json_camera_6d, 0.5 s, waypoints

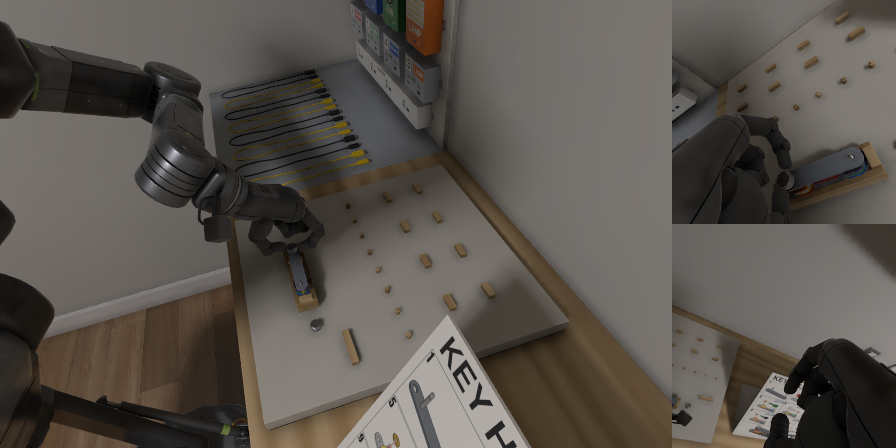R -178 -183 170, 12 71 70, 99 -9 -8, 11, tips 18 29 106, 17 65 108, 6 44 74, -10 40 66, -21 39 60. L -69 41 634, 11 70 70, -89 38 -24, 5, tips 11 -33 106, 26 -62 108, 7 -45 70, -10 -42 62, -22 -41 56. Base. Camera 533, -12 -70 -70
{"right": {"position": [-0.178, -0.183, 0.170], "rotation": [-0.007, -0.703, 0.711, 0.993, -0.086, -0.076], "gripper": 0.011, "thumb": [0.018, 0.029, 0.106], "index": [0.017, 0.065, 0.108], "middle": [0.006, 0.044, 0.074], "ring": [-0.010, 0.040, 0.066], "little": [-0.021, 0.039, 0.060]}, "left": {"position": [-0.069, 0.041, 0.634], "rotation": [0.435, 0.599, -0.672, -0.893, 0.382, -0.237], "gripper": 0.005, "thumb": [0.011, -0.033, 0.106], "index": [0.026, -0.062, 0.108], "middle": [0.007, -0.045, 0.070], "ring": [-0.010, -0.042, 0.062], "little": [-0.022, -0.041, 0.056]}, "base": [0.000, 0.000, 0.000]}

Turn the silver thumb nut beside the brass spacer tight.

{"right": {"position": [-0.178, -0.182, 0.170], "rotation": [-0.007, -0.704, 0.711, 0.993, -0.086, -0.076], "gripper": 0.011, "thumb": [0.018, 0.028, 0.106], "index": [0.017, 0.065, 0.108], "middle": [0.006, 0.044, 0.075], "ring": [-0.010, 0.041, 0.066], "little": [-0.020, 0.039, 0.060]}, "left": {"position": [-0.069, 0.041, 0.633], "rotation": [0.435, 0.599, -0.673, -0.893, 0.383, -0.237], "gripper": 0.000, "thumb": [0.019, -0.039, 0.104], "index": [0.019, -0.054, 0.105], "middle": [0.007, -0.045, 0.069], "ring": [-0.010, -0.042, 0.063], "little": [-0.021, -0.041, 0.055]}, "base": [0.000, 0.000, 0.000]}
